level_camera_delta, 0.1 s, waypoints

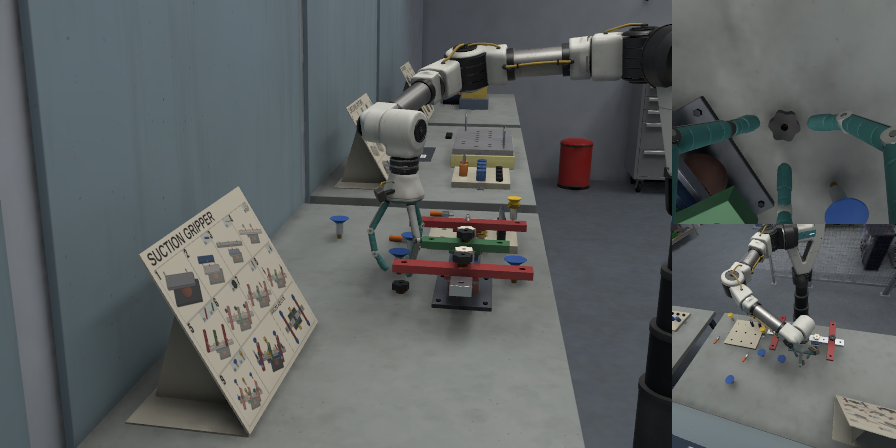R 136 545 1592, -1 100 0, -35 0 94, 54, tips 0 -34 200, 29 16 199, -29 17 200. Base. Camera 603, 0 27 96, 100 0 0

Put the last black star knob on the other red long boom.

R500525500500500500499t500500500i500500500m500500500 B500500500
